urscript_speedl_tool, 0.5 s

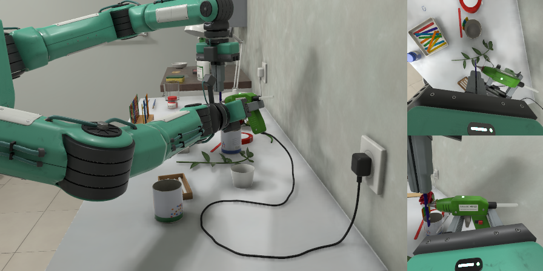R 117 257 1041, 69 3 72, 68 -37 -64, 52. L 34 209 1095, 0 100 0, 83 0 -56, 1. Base. Camera 438, -1 30 95, 100 4 0

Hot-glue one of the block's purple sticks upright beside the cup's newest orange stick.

speedl(in_tool([-0.001, 0.000, 0.000, 0.00, 0.00, 0.00]), a=5) # right
rq_move(127) # right
speedl(in_tool([0.016, -0.039, 0.011, 0.00, 0.00, -0.05]), a=5) # left
rq_move(255) # left
set_base([0.000, 0.000, 0.000])
